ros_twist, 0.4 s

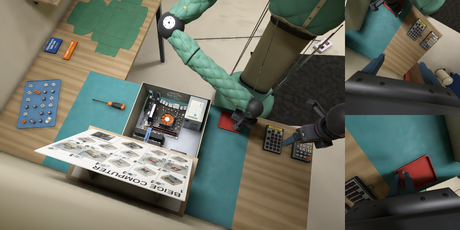R 637 65 68, 9 1 -100, 8 -100 0, 13. L 694 254 402, 0 0 -100, -69 72 0, 93. Base. Camera 1111 17 1138, -28 -23 -93, -61 80 -1

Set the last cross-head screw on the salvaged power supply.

right_twist: {linear: {x: -0.030, y: 0.000, z: -0.085}, angular: {x: 0.00, y: 0.00, z: 0.00}}
right_gripper: {position: 0.013}
left_twist: {linear: {x: 0.000, y: 0.000, z: 0.000}, angular: {x: 0.00, y: 0.00, z: 0.00}}
left_gripper: {position: 0.093}
cmd_vel: {linear: {x: 0.000, y: 0.000}, angular: {z: 0.000}}
